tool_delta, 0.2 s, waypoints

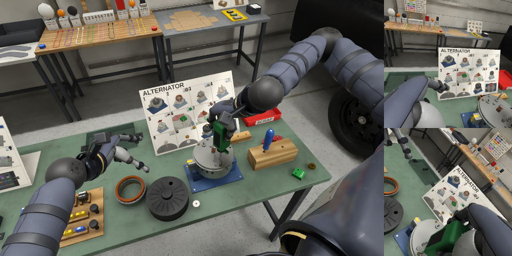R 64 487 452, -2 100 -1, -63 0 77, 36, tips 14 20 124, 19 70 125, 4 71 125, -13 69 121, -28 68 109. L -171 502 395, 66 71 26, 37 0 -93, 96, tips 15 12 123, 24 -102 126, 6 -106 125, -10 -40 66, -21 -39 60. Base. Camera 804, -3 71 70, 100 4 0

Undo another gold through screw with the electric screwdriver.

R499500508501500500485t505542484i501479494m501488496r500496499l500500500 L500498500500502500500t500500500i501496499r500500500l500501501 B499500500
